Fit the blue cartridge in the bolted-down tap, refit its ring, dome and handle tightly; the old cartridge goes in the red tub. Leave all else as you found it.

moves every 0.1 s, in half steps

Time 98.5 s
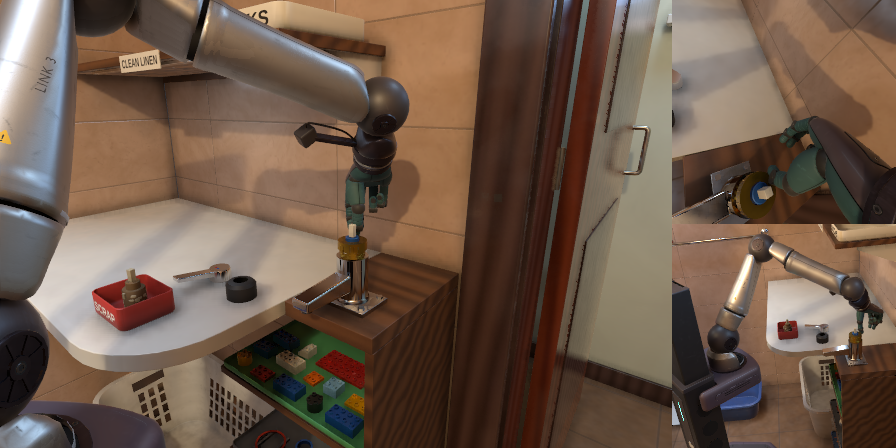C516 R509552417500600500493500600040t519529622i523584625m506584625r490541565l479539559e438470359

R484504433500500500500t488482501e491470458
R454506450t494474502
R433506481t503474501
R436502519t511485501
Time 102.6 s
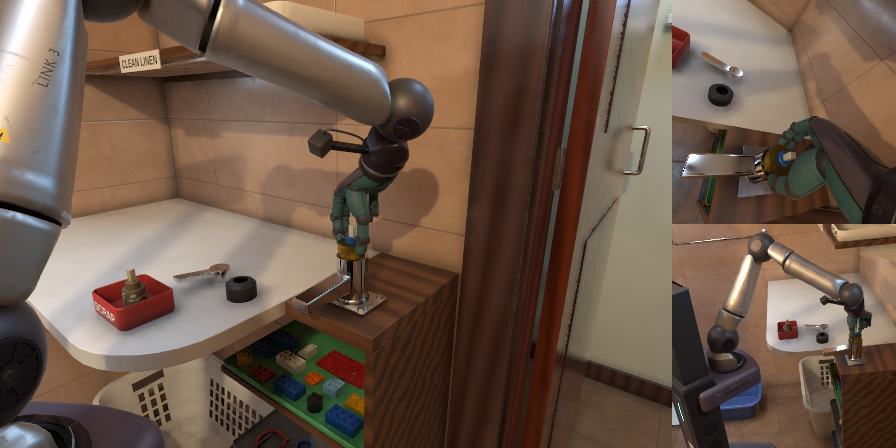C516 R505553405500600499455501589045t516517624i524577626m506577625r490541565l479539559e443468355

R500498500501434502500t498495500i500503500
R501498497501446502500t499504500i500495500m500495500
R501498497500466500500i500495500m500495500
Ri500495500m500495500
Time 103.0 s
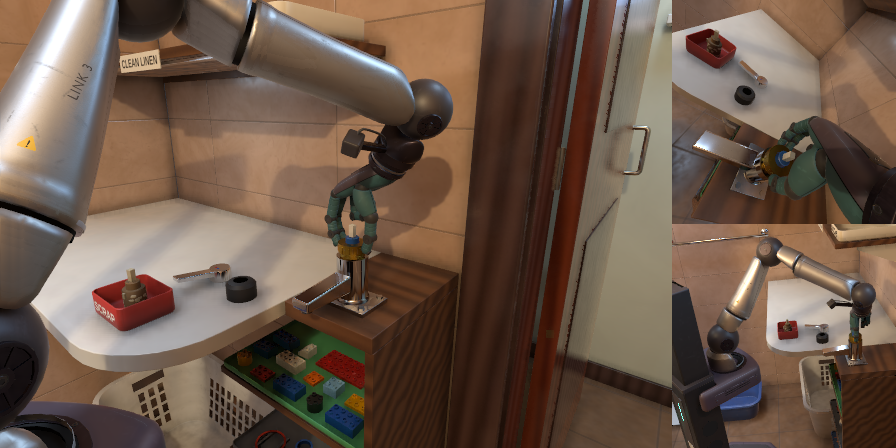C516 R505553405500600500432500573043t515517624i524576626m506575626r490541566l479539560e450471359

R499500498500494500500t500501500i500499500m500499500
Rt501517496i499490498m500491497r500500499l500500499
Rt503535489i498481495m499483494r500500497l500500497
Rt505547480i497474492m499476490
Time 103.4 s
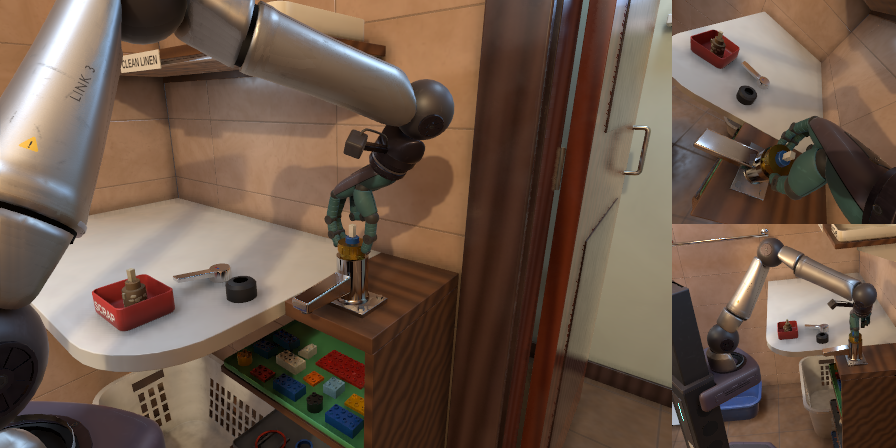C516 R505553405500600500430500572039t515520624i524574625m506574625r490541564l479539558e450472359

Rm499477491r500500497
R499498498t505546480i498474492m500477491r500500497l501500498
Rl501501498
Rt506546480r500500497l501501498
Rr500500497l500500498
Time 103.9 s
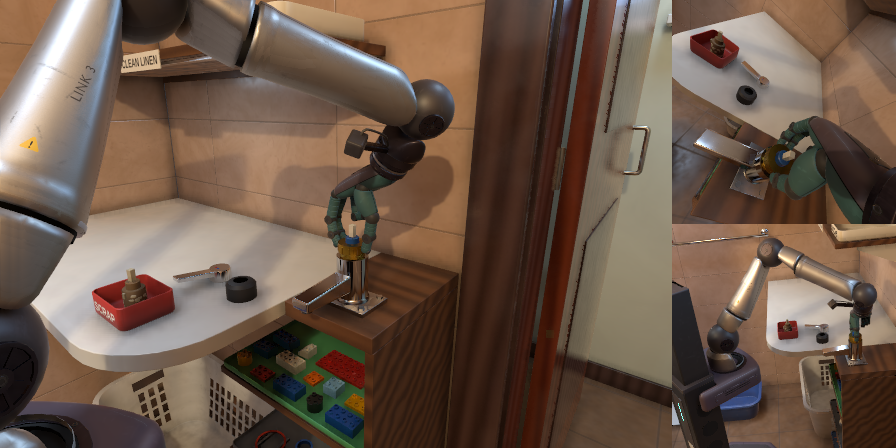C516 R506553405500600500431500572038t515520624i525574625m507574625r490541560l479540555e450472359

hold
R498498496500514500500r500501497l500500498
R498498496500538500500
R498498496500562500500
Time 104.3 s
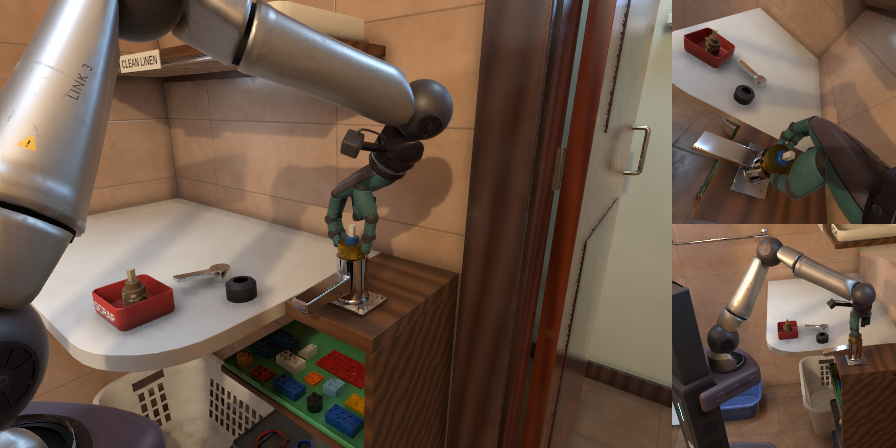C516 R506553405500600499436500577038t513520624i526573625m507574625r490541557l479540553e449471358

R499498498502576499500m498476491r499501499l500501499
R500498500502582499500t511546480l500501499
R500498500502584499500t515546480r499501499
R499498498500570500500t519545480r500501499l500501499
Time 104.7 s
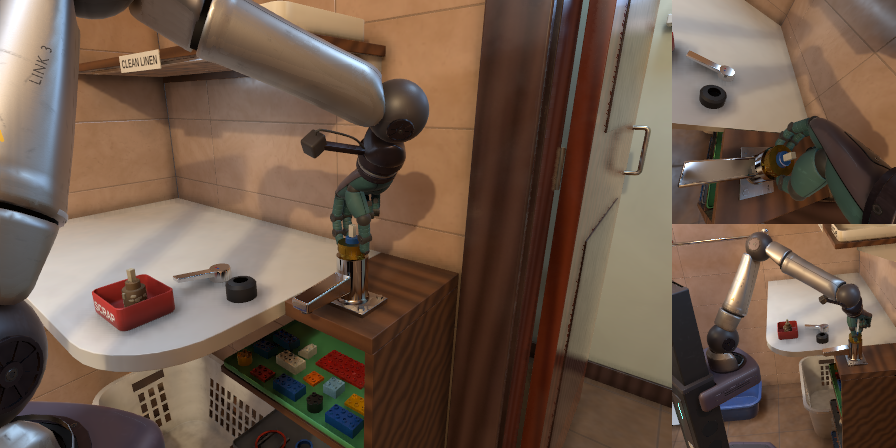C516 R505553405500600500473500596035t503522623i528571625m507573625r490542556l478541552e441466353

R501498497500546500500t522545480i493477493
Rt524546479m498475490
hold
R504498498t525547478
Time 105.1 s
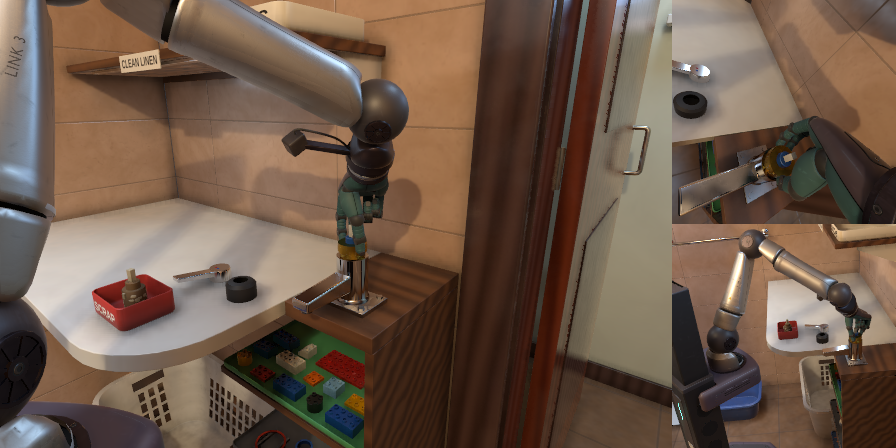C516 R505553405499600500491500600036t504521623i526571625m507574625r490543556l478542551e437465351

hold
Rt519537487i495481495m499481493
Rt505514498i498493499m500493499
Rt497500499i500501500m500501500
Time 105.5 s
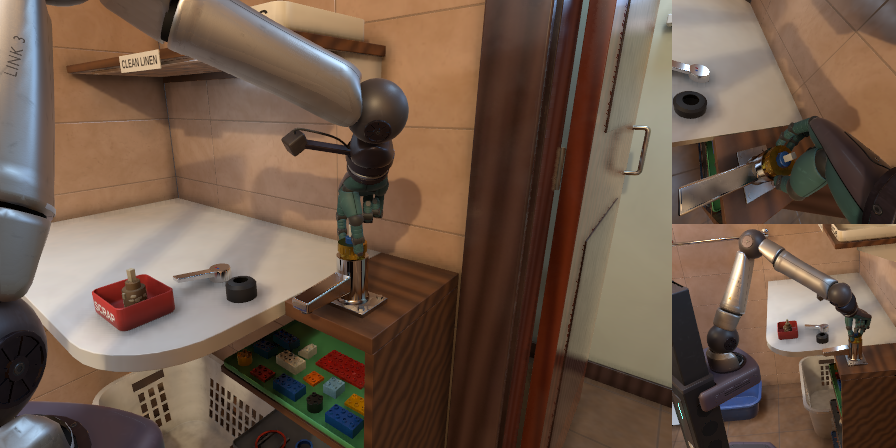C516 R505553405499600500491500600038t507520624i526572625m507574626r490543556l478542551e437465351

Rt497498499i500503500m500503500
Rt498496499i500505500m500505500
Rt504491500i499509500m500509500r500500503l501498502
R499498498t508493501i498508500m500506500r500499504l501497503
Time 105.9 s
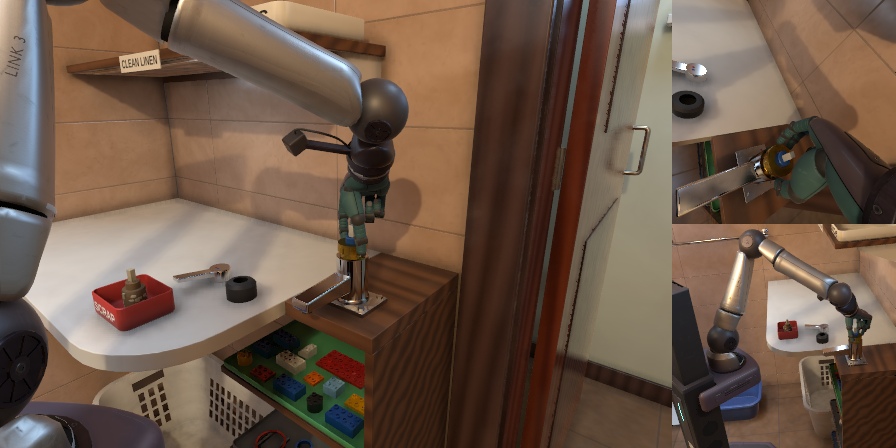C516 R506553405500600500493500600052t507514623i526579626m507581626r490543557l478541552e436465351

Rt508498501i498502500m499500500r500498507l501498506
R499494498t506496501i498503500m500502500r500499504l500499505
R499476498t503497501r500500504
R496456500i499504500r500500502l500500502
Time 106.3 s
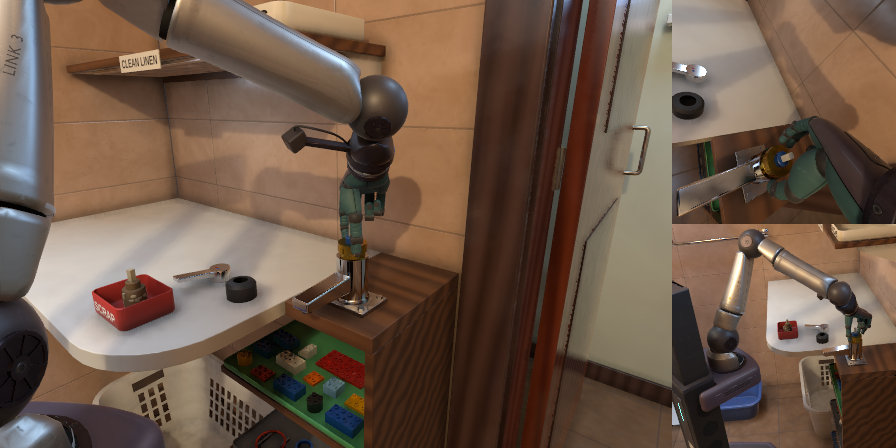C516 R505551405500600500493500600060t514509624i524583626m507584626r490541563l478539557e436464351

R472448501500498500500t501499500r500500502l501500502
R446454506500494500500i500501500r500500502
R414482509500490500500r500500502
R394514511500486500500r500499501l500500501
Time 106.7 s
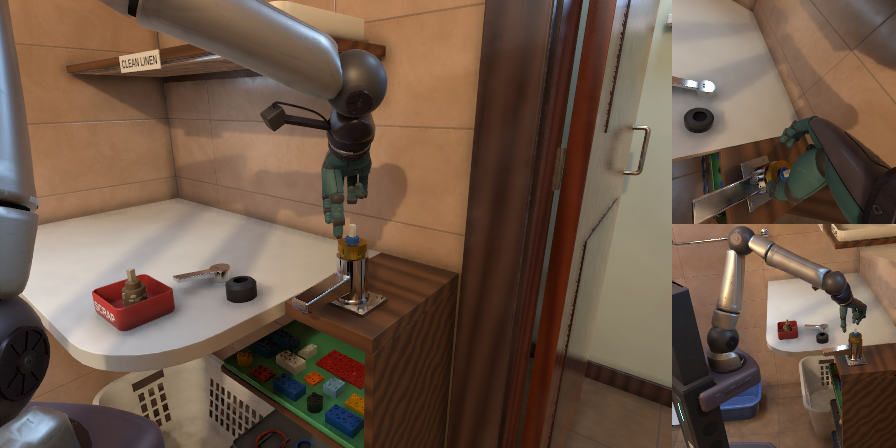C516 R496546406500600500490500599061t515509624i524585625m507584626r490541565l479539559e431461344

R383540511500486500500r500499501
R379554513500484500500
R381560512500484500500
R381562512500484500500
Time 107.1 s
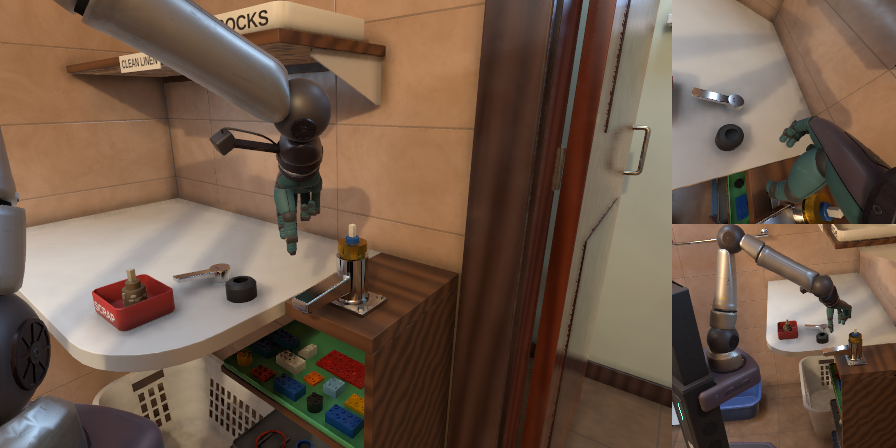C516 R477554409500600500481500598061t515509624i524585626m507584626r490540566l479539560e426458337

R385560511500486500500
R391556510500486500500
R410546508500488500500
R435534506
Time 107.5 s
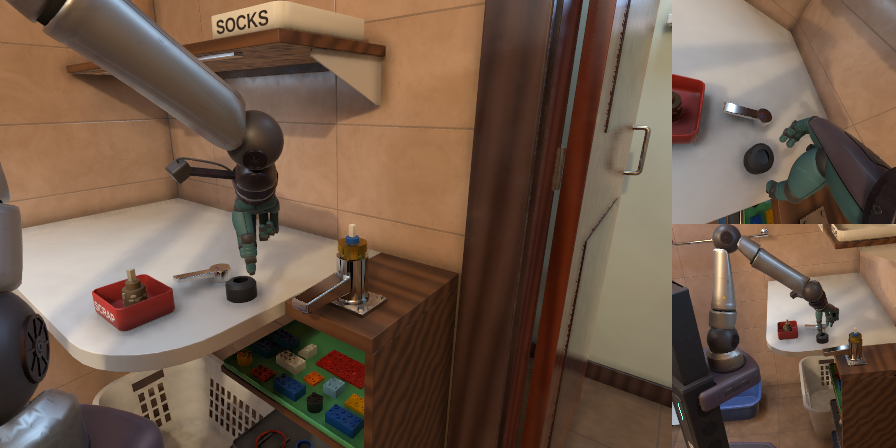C516 R460563411500600500473500596061t515509624i524585626m507584626r490540566l479539560e422458335

R462520503
hold
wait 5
R504498498
hold
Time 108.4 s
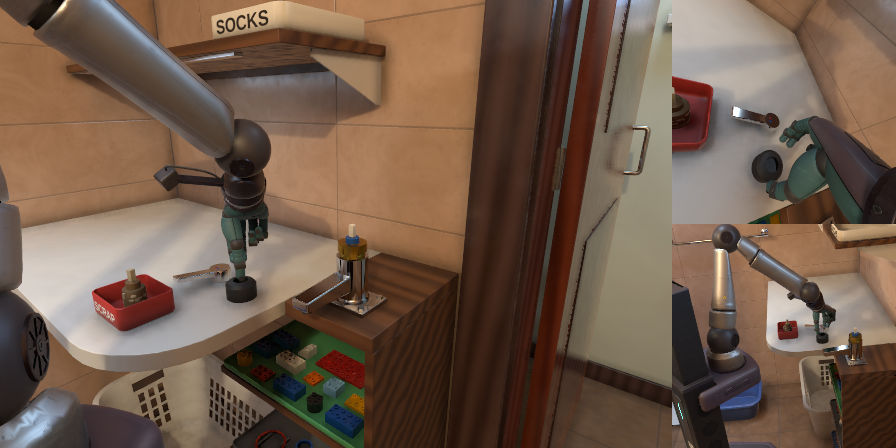C516 R457565411500600500473500596061t515509624i524585626m507584626r490540566l479539560e421458335

hold
hold
R500520496
R500542496
R500560496
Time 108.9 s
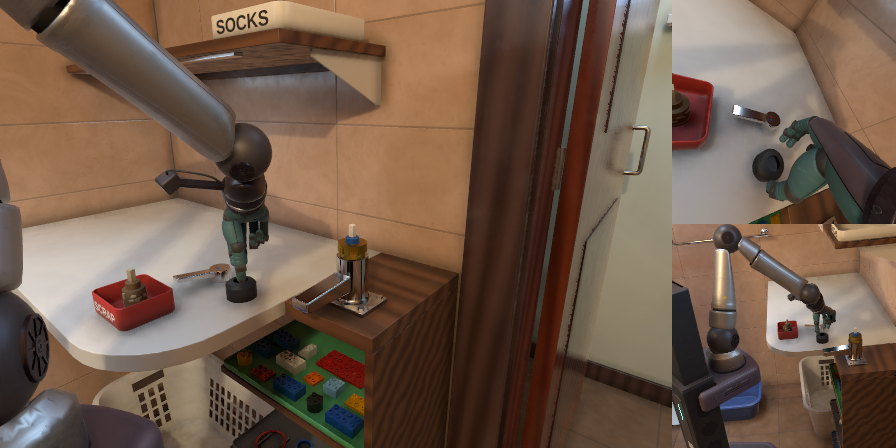C516 R457567411500600500473500596061t515509624i524585626m507584626r490540566l479539560e421459337

R502562495
R502544495
hold
R501508497
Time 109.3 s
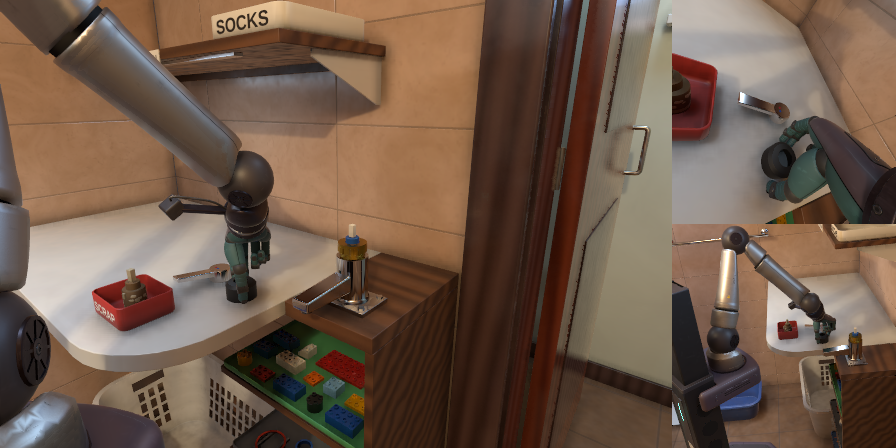C516 R457576410500600500473500596061t515509624i524585626m507584626r490540566l479539560e421462344

Rt500505500i500495500m500495500
hold
Rt500505500m500495500
Rt500504500i500495500m500495500
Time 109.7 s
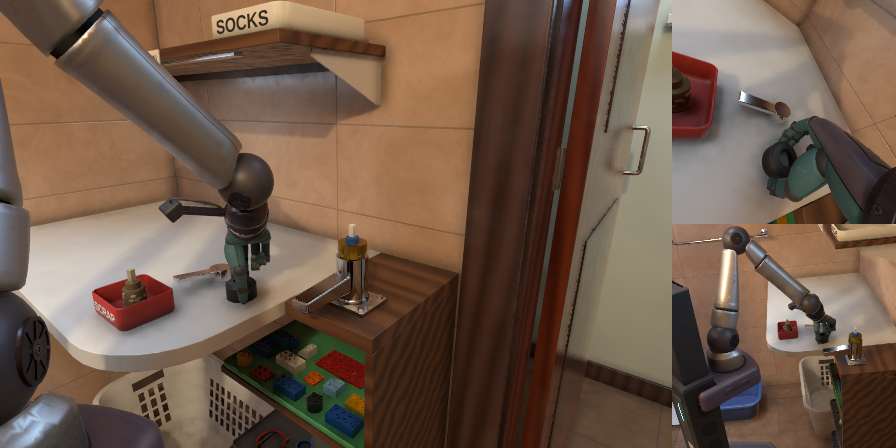C516 R457576411500600500473500596052t515513624i524580626m507580626r490540566l479539560e421462344

Rt500504500i500495500m500494500
Rt500504500i500495500m500494500
Rt500505500i500498500m500498499
Rt501517498i499494499m499494498r500500498l500501498
